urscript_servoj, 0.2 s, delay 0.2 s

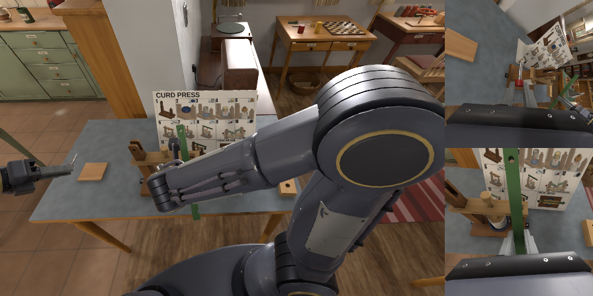R joints -62 25 -8 123 -63 53 103, 378 -16 213, 62 -17 -76, -15 -98 10, 21. L joints 67 26 44 92 22 61 -42, 484 328 226, 40 -71 -58, -18 -68 71, 16. Torso joints 503. Base. Head -17 50. Camera 45 -21 712, 61 -19 -77, -30 -95 0
servoj([-1.0791, 0.4306, -0.1413, 2.1403, -1.1004, 0.9273, 1.7909]) # right
rq_move(207) # right
servoj([1.1638, 0.4475, 0.7619, 1.6130, 0.3849, 1.0631, -0.7287]) # left
rq_move(217) # left
set_torso([0.503])
set_base([0.000, 0.000, 0.0000])
set_head([-0.3013, 0.8781])

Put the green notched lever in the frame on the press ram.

servoj([-1.1379, 0.4365, -0.1180, 2.1209, -1.2535, 1.0618, 1.4611]) # right
rq_move(255) # right
rq_move(253) # left
